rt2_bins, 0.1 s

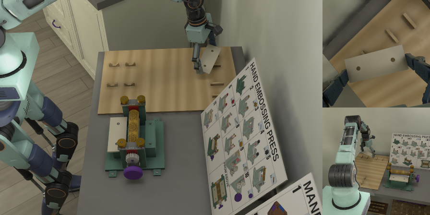R 733 111 71, 23 0 -97, -43 -90 -10, 135. Base. Camera 575 -965 1046, -1 65 -76, 100 -2 -3

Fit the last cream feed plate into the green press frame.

0 120 112 134 133 135 98 26 128 128 128
